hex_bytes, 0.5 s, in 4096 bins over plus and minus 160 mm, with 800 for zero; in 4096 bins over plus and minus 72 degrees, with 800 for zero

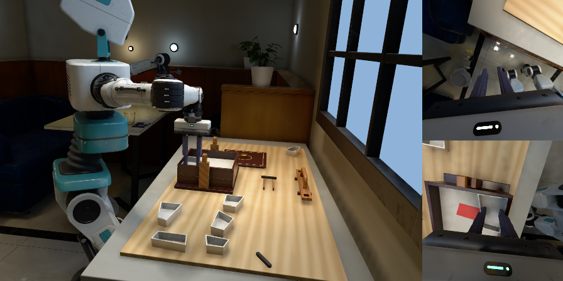R -57 432 1191, 0 100 0, -99 0 15, 37. L -245 336 1757, 1 100 0, 40 0 -92, 28. Base. Camera 519, 1 27 96, 100 -4 0

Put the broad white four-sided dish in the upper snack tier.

801801825800800800CA8800800800800800800C7E800800800
